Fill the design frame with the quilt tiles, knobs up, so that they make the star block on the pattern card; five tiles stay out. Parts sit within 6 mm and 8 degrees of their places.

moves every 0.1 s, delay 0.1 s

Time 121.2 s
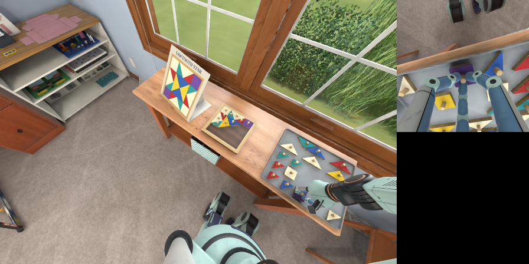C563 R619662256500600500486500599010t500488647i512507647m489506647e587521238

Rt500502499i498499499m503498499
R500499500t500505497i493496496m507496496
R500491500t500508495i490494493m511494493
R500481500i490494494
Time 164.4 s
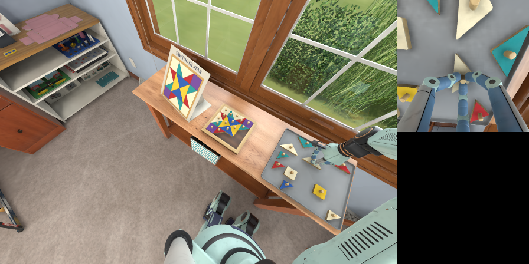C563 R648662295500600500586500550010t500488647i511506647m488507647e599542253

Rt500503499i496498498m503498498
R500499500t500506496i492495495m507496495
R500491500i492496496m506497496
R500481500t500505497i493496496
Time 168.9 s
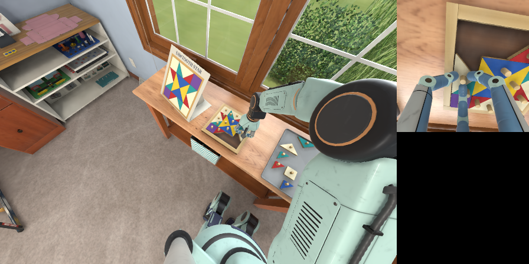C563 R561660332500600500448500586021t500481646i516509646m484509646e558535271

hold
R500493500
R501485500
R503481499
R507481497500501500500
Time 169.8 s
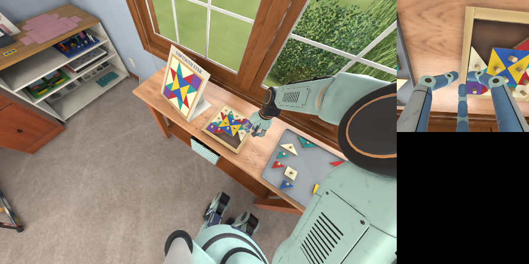C563 R576650327500600500457500590021t500481646i516509646m484509646e564529264

R561500481500511500500
R562500480500511500500
R560501481500511499500
R558502481499511499500
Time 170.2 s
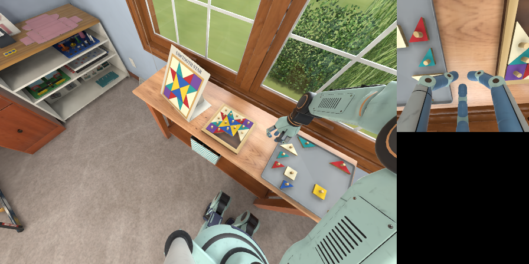C563 R603650319499600500473499596021t500481646i516509646m484509646e575530260

R552504483499510499500
R544508486500508499500
R530512491500506499500
R517514495
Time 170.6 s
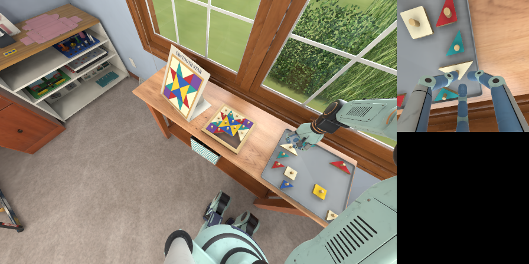C563 R622653313499600500485500599021t500481646i516509646m484509646e584535259

R507512498500501500500
R502507499
R499504500
R499502500
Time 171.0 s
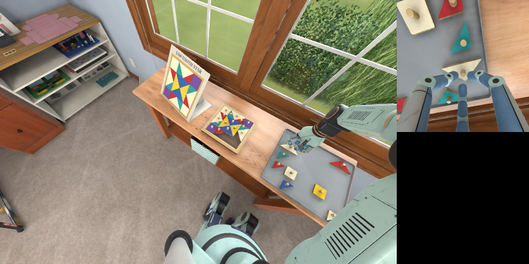C563 R624657313499600500486500599021t500481646i516509646m484509646e586537260

hold
hold
R500504500
R499509500
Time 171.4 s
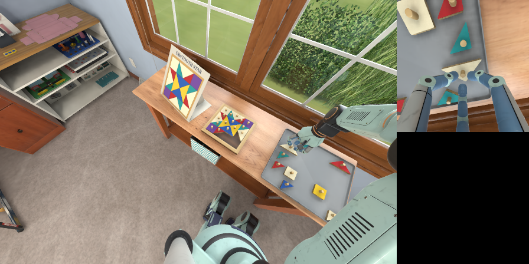C563 R624658313499600500486500599021t500481646i516509646m484509646e586538260

R499511500t500503499i496497498m504498498
R500510500t500504500i496498500m504499500
R500506500m503499501
R500503500t500503501i498499501m502499501
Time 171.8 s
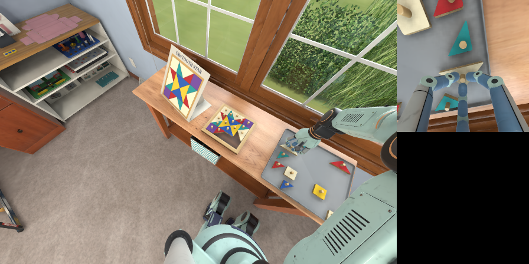C563 R624662312499600500486500599014t500485646i513508646m487508646e587540262

Rt500504500i497498500m503498500
Rt500505500i496497500m504497500
Rt500505500i496497500m504498500
Rt500502499i498498499m502499499
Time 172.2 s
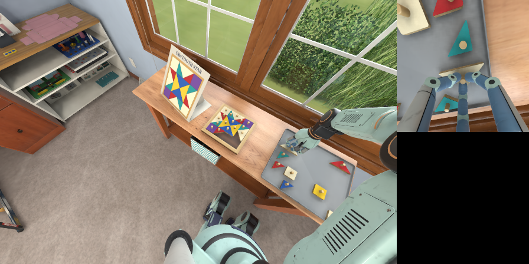C563 R624662312500600500486500599009t500488647i511506647m489507647e587540262

R500499500t500505497i494496496m506496496
R500491500t500508495i490494493m510494493
R500481500m509495494
R497474501t500507496i491495495
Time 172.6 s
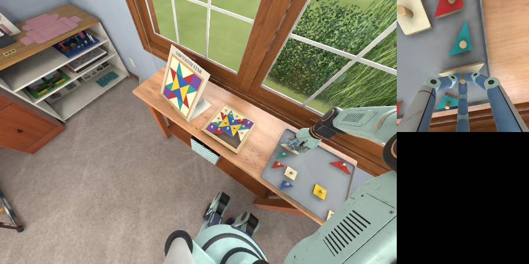C563 R624658312500600500486500599007t500489646i510506646m490506646e586537260

R492474502
R480480504
R466487506
R452493509
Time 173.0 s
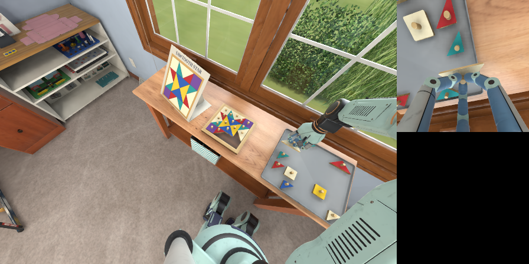C563 R615649314500600500486500599007t500489646i510506646m490506646e580531258

R443498511
R439500511
R439500511500500500500
R439500511
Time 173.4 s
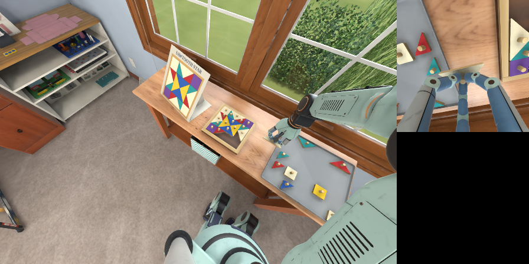C563 R589648318500600500486500599007t500489646i510506646m490506646e569526259

R439500512
R439500511
R439500511
R439500511
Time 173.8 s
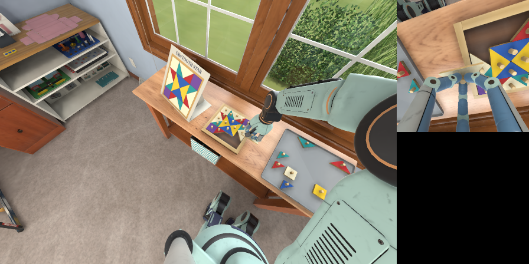C563 R562648323500600500486500599007t500489646i510506646m490506646e558525262

R442501511
R449505509
R456509508
R470513506
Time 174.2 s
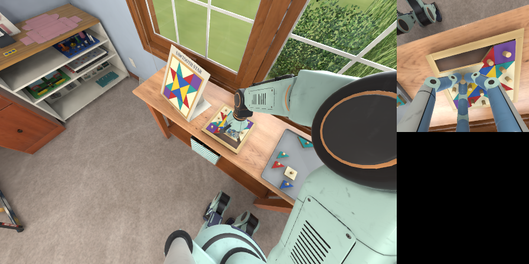C563 R539650327500600499486501599007t500489646i510506646m490506646e548527266

R484514503
R494511501
R499508500
R500504500
